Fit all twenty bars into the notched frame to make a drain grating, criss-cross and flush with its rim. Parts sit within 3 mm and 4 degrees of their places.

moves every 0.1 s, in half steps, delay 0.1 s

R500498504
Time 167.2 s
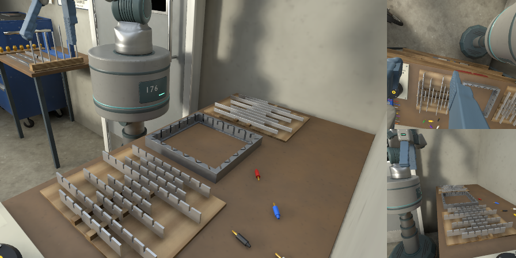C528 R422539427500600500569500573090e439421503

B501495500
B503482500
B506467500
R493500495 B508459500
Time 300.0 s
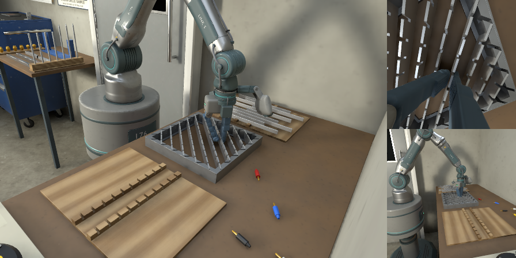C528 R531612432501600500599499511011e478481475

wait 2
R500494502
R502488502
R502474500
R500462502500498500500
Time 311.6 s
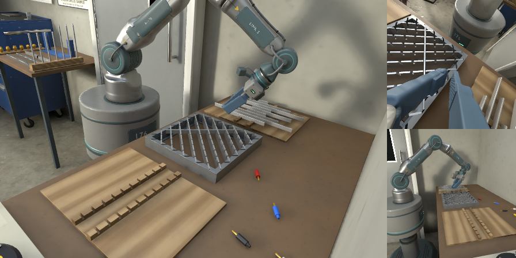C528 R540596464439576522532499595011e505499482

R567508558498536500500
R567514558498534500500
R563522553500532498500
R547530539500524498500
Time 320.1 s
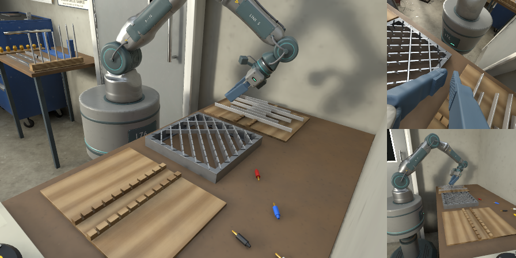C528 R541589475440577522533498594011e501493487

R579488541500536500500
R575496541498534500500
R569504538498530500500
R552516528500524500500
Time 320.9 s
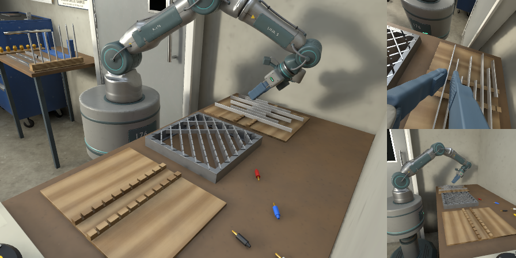C528 R565591486450576541563499578011e513507486

R496498500
hold
hold
R496516500
R496536500
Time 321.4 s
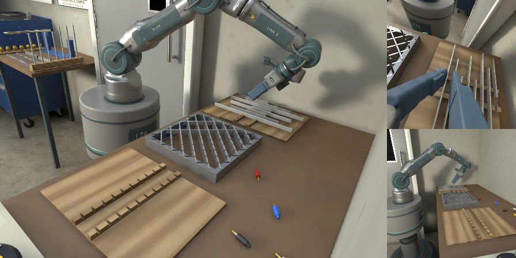C528 R565591486450576541563499578011e513507486

R496546500
R496544500
R496542500
R496542498
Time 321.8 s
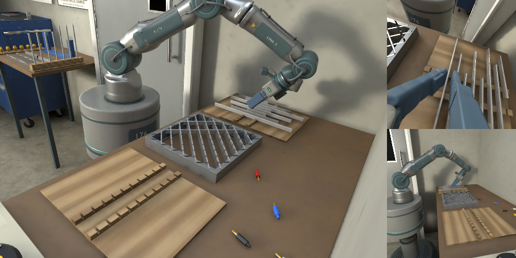C528 R565601486450576541563499578011e515510485

R496532498
R496520500
R498516500
R498514500
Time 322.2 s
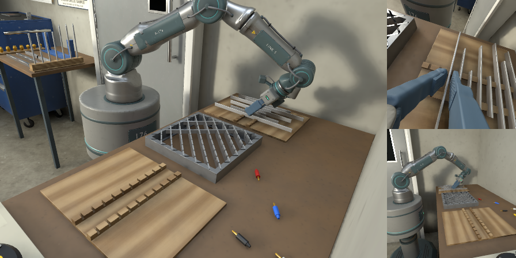C528 R565608486450576541563499578011e517513485

R496510497
R494506497
R496502497
hold
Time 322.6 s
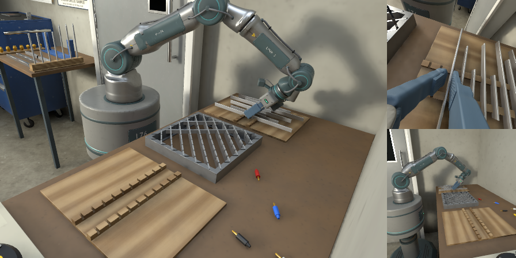C528 R564611486450576541563499578011e518514484

hold
hold
R496498500500500498489
hold
hold
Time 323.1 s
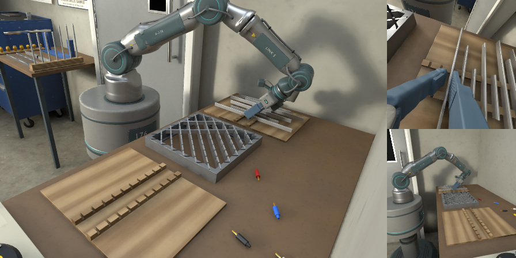C528 R564611486451577541563499578011e518514484

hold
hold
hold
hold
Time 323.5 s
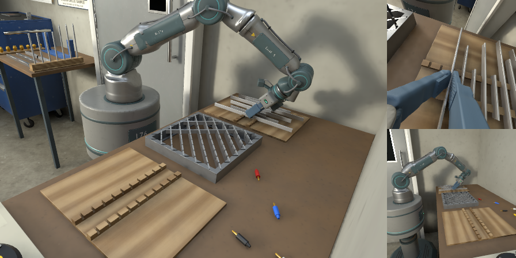C528 R564611486451577541563499578003e517514484

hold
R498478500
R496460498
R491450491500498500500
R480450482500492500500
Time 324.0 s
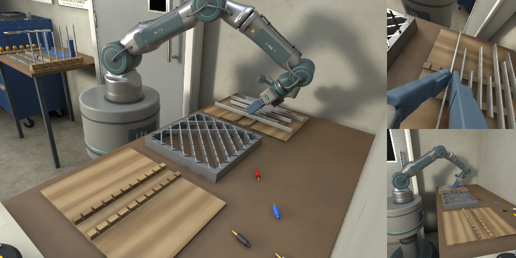C528 R563605485451577541562499578004e515511485

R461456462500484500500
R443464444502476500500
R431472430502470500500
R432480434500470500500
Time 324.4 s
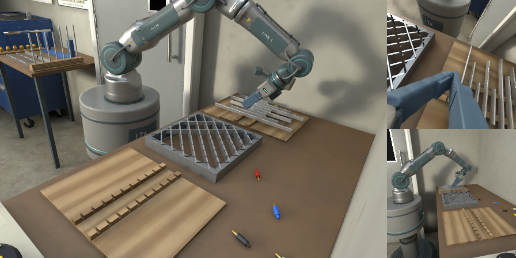C528 R555598476446577535552498586000e511505483

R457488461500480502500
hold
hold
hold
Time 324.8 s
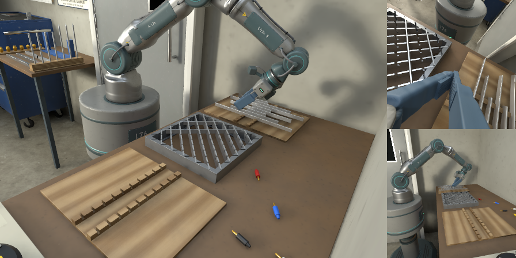C528 R548596469442576528541498591000e508502482

hold
R512492515500506500511
R530486533500514500500
R551480554498524500500
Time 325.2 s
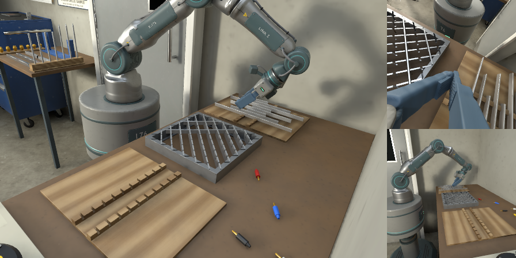C528 R551595473443576531546498589011e509503483

R562478565498530500500
R560480561500528500500
R544486547500522500500
R523492525500512498500
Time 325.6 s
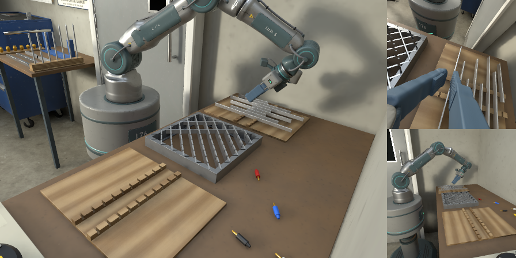C528 R564591485449576540562500579011e513506486

hold
R498496500
hold
R498498500500500500503
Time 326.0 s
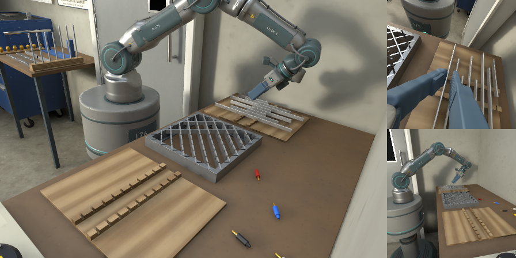C528 R565591486451577541563499578011e513506486

R496498500
R496500500
R496516500
R498534500
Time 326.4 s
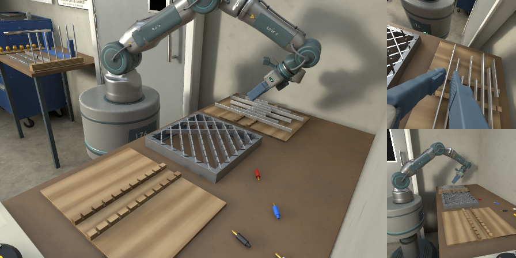C528 R565592486451577541563499578014e513506486

R498544502
R496544502
R496544502
R496542500
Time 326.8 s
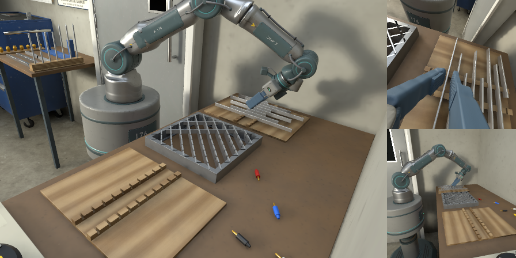C528 R565601486450577541563499578014e515510485

R496532500
R496520500
R498516500
R498514498
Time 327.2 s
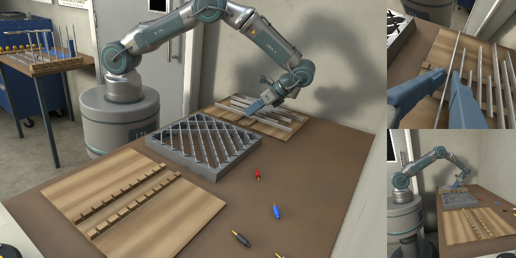C528 R565608486450577541563499578014e517513485

R496510497
R494506497
R496502497
hold
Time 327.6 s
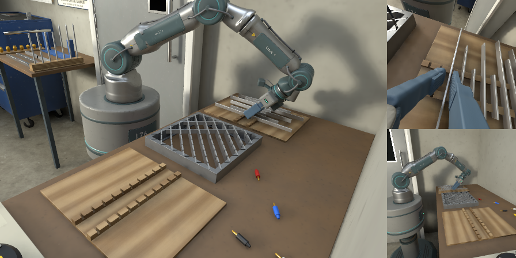C528 R564611486450577541563499578014e518514484

hold
hold
R496496500502500500486
hold
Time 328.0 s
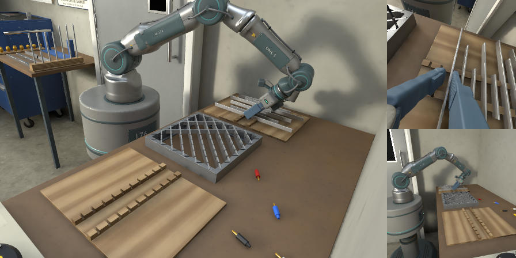C528 R564611486451577541563499578014e518514484

R498498500
R498498500
hold
R498486500
